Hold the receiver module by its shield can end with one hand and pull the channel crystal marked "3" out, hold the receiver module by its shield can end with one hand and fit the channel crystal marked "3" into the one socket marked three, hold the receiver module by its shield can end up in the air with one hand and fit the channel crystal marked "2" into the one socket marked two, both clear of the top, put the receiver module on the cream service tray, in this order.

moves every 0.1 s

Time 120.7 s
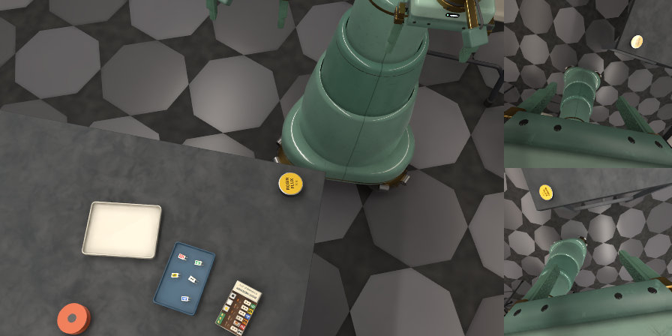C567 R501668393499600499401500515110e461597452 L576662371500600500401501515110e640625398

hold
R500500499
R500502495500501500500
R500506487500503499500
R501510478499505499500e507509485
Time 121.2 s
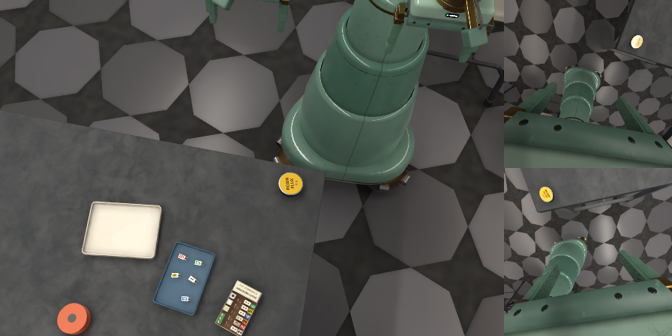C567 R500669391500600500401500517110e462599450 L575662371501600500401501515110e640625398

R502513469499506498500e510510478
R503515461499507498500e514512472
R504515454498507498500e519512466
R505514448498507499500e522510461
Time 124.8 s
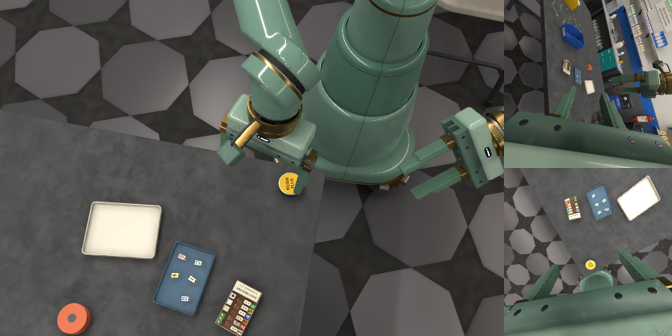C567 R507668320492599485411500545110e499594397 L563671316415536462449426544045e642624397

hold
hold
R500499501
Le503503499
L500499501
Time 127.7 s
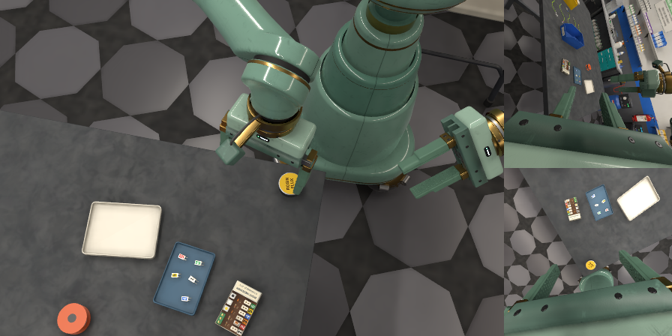C567 R507668320492598484411500546110e483621394 L563670316415536462449426544045e663664386

Re496511496 L500500501e502517492
Re496511496 Le502517492
Re496510496 Le502517491
Re496510496 Le501517490
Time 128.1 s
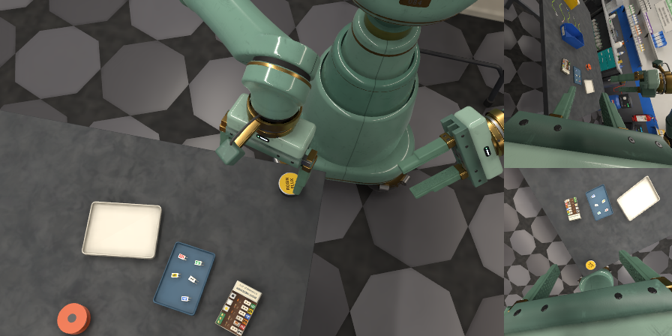C567 R507668320492598484411500546110e481625393 L563670316415536462449426544045e664671382

R500500500e497509496 Le501514491
R500500500e498507497 Le501511493
Re499506497 Le500509494
R500501501e499506498 L500501501e500508495
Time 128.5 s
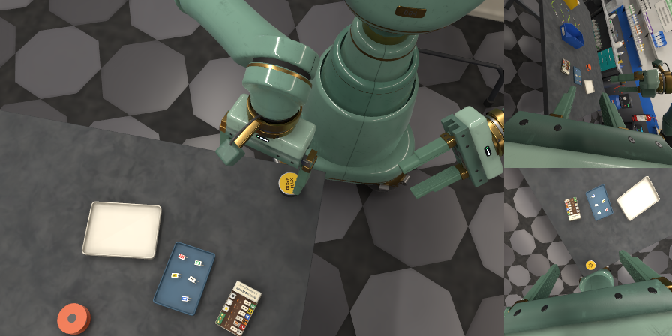C567 R507668320492598484411500546110e480628392 L563670316415536462449426544045e664676379

Re499505498 Le500507496
Re499503498 Le500506496
hold
hold
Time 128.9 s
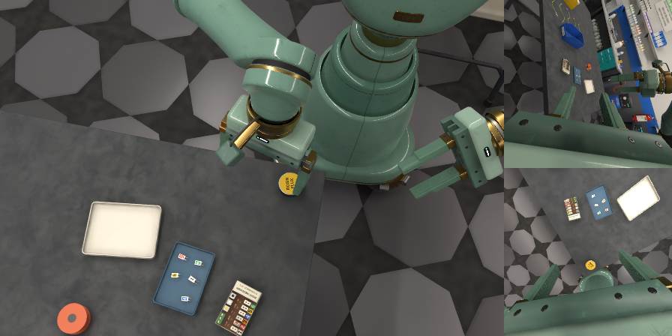C567 R507668320492598484411500546110e480630391 L563670316415536462449426544045e664678377

hold
hold
hold
hold
R500501501e499502499 Le500503498
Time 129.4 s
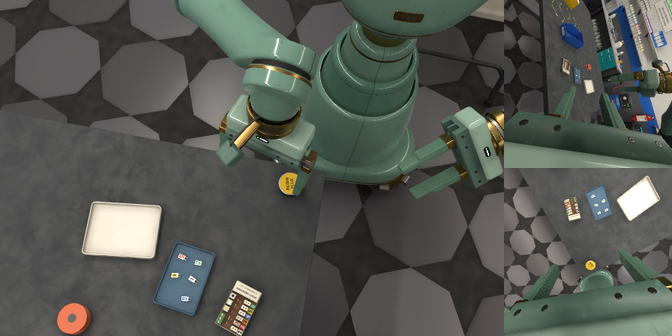C567 R507668320492598484411500546110e480630391 L563671316415536462449426544045e664678378

R500503501e499502498 L500499501
R500506500e498503499
R500507500e498504499 Le500505496
R500510501e498508499 Le500506495
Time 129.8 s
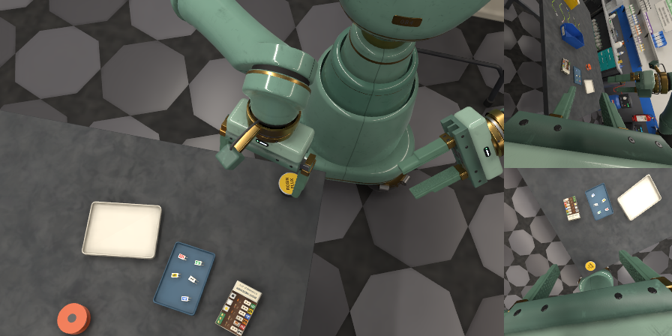C567 R507671320492598484411500546110e479631391 L563670316415536462449426544045e664680376

R500511501e498509498 Le500507493
R500514500e497511498 Le500509492
R500516500e497513497 Le499511491
R500517500501500500500e496514497 Le499511490
